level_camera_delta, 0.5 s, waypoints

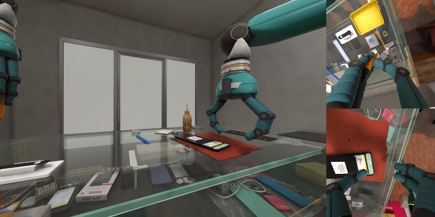R 177 64 273, -2 100 0, 53 1 -85, 56, tips 0 -37 135, 12 36 137, -12 36 136. L -393 -30 254, 7 100 -4, -99 7 13, 0, tips 0 -7 136, 12 -22 156, -12 -15 155. Base. Head -22 0. Camera 113, 0 0 100, 100 0 0

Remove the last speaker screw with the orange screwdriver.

R530500505500500500501t500500500i500499500m500500500 L501501500500500500501t500499499i499504499m500501500 B506527500
